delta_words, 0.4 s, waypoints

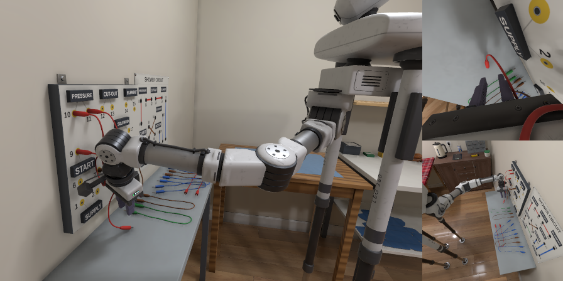R -223 358 602, -5 91 40, -81 -28 51, 26. Base. Camera 1247, 1 24 97, 100 -6 0

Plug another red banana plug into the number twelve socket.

R down 6 away 1 tipnear 1 B500500500
